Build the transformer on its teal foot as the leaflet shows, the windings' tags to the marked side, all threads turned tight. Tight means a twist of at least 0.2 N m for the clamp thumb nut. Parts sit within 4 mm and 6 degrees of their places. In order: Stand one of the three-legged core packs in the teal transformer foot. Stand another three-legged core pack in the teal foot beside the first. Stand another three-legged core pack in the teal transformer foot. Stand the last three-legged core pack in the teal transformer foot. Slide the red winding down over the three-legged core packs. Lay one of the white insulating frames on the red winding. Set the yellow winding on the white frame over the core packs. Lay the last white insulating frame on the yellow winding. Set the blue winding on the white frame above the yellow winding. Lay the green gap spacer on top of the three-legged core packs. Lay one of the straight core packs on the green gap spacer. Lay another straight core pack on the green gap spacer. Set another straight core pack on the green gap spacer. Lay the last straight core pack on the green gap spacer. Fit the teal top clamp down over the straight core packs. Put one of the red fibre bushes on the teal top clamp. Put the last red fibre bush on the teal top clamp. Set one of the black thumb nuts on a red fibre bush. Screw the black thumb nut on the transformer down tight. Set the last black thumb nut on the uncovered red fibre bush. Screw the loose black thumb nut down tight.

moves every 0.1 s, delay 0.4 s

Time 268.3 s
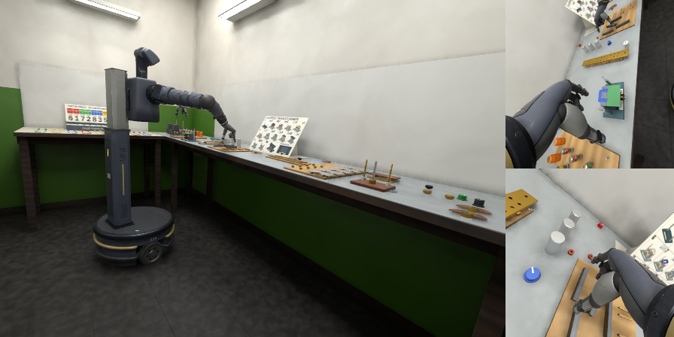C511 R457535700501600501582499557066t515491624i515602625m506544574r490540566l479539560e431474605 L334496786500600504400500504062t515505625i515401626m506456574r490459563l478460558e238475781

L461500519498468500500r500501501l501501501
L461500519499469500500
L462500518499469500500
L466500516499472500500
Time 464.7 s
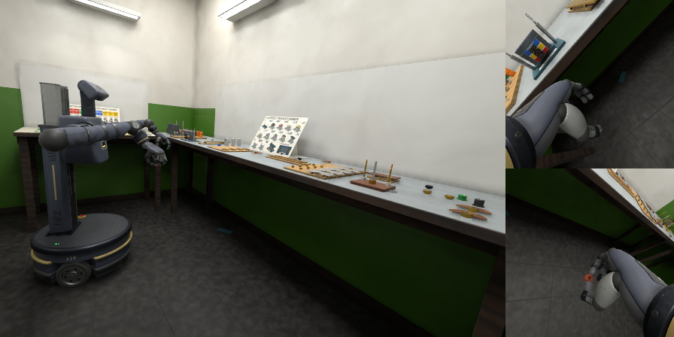C511 R379567548500600500598500518005t518531606i518559608m506544568r490541561l478540555e305532480 L317567735500600500410500456058t514490624i524417625m506417625r490460566l478461559e217532744

R500506500e500507500 L500506500e500507500
L500502500
hold
hold
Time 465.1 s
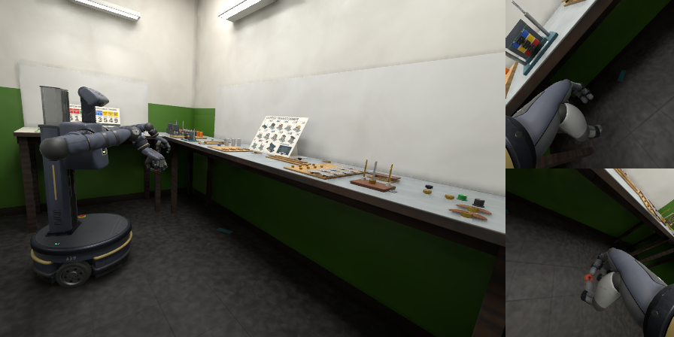C511 R379572548500600500598500518005t518531606i518559608m506544568r490541561l478540555e305540481 L317572735500600500410500456058t515490624i524417625m506417625r490460566l478461559e218540744

hold
R500502500 L500502500
R500505500e500505500 L500505500e500505500
R500509500e500510500 L500509500e500510500
R500513500e500514500 L500513500e500514500
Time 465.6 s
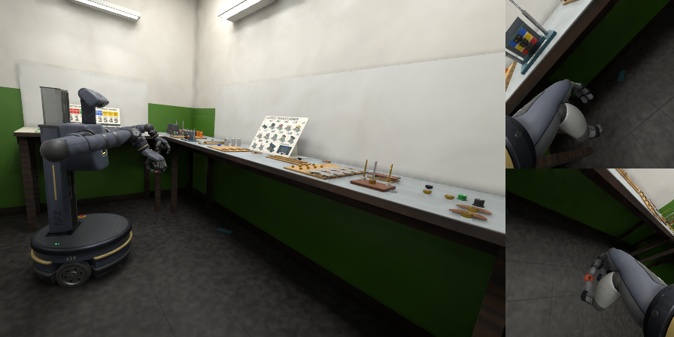C511 R379573548500600500598500518005t518531606i518559608m506544568r490541561l478540555e305540481 L317573735500600500410500456058t514490624i524417625m506417625r490460566l478461559e218540744

R500516500e500517500 L500516500e500517500
R500520500e500520500 L500520500e500520500
R500523500e500521500 L500523500e499521500
R500527500e499522500 L500527500e498520499
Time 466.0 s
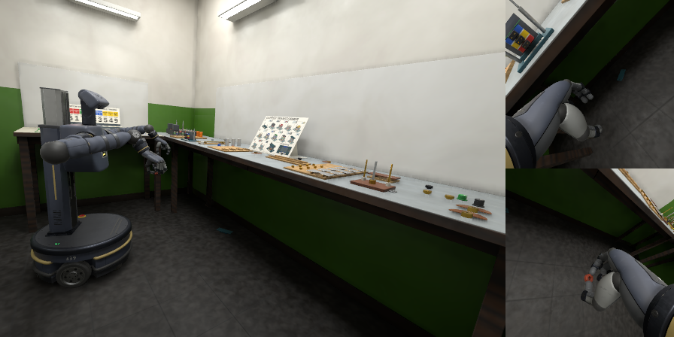C511 R379576548500600500598500518005t518531606i518559608m506544568r490541561l478540555e305544481 L317577735500600500410500456058t514490624i524417625m506417625r490460566l478461559e218544744

R500526500e499521500 L499525500e498520500
R500522500e500521500 L499522500e499521500
R500520500e500521500 L500520500e500521500
R500520500e500521500 L500521500e501521500
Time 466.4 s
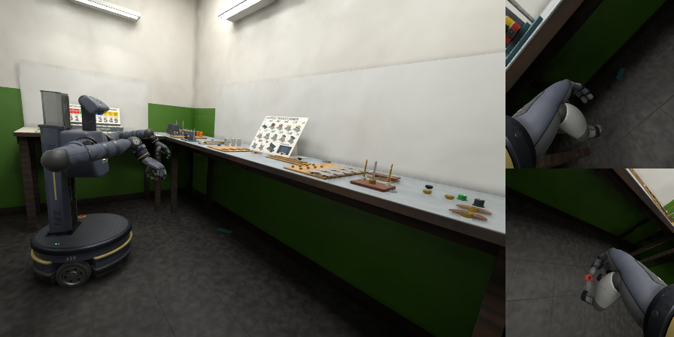C511 R379587548500600500598500518005t518531606i518559608m506544568r490541561l478540555e305553480 L317586735500600500410500456058t515490624i524417625m506417625r490460566l478461559e217552744

R500521500e500521500 L500521500e501521500
R500520500e500521500 L500520500e501521500
R500520500e500521500 L500520500e500521500
R500520500e500521500 L500520500e500521500
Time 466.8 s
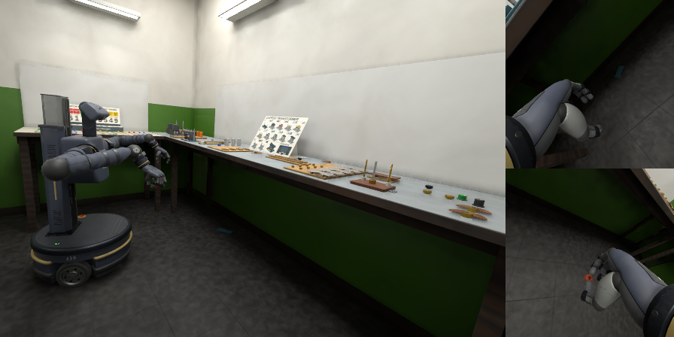C511 R379596548500600500598500518005t518531606i518559608m506544568r490541561l478540555e305562480 L317596735500600500410500456058t514490624i524417625m506417625r490460566l478461559e217561744

R500521500e500521500 L500521500e500521500
R500521500e500521500 L500521500e500521500
R500522500e499521500 L500522500e500521500
R500521500e500521500 L500521500e500521500
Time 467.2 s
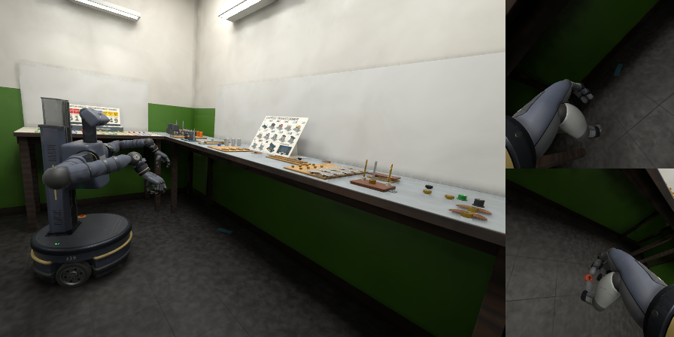C511 R379605548500600500598500518005t518531606i518559608m506544568r490541561l478540555e305571480 L317605735500600500410500456058t514490624i524417625m506417625r490460566l478461559e217570744

R500520500e500521500 L500520500e500521500
R500520500e500521500 L500521500e500521500
R500520500e500521500 L500520500e500521500
R500521500e500521500 L500521500e500521500
